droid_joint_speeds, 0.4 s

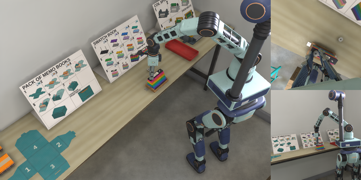R joints -79 45 -39 100 38 48 140, 348 399 101, 0 2 -100, 89 -45 -1, 23. Torso joints 384. Base. Camera -642 998 1292, 59 -29 -76, -45 -89 -1

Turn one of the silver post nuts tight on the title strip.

[-0.02, 0.00, -0.03, 0.02, 0.04, -0.01, 0.16, 0.76, 0.000, 0.000, 0.000, 0.000]
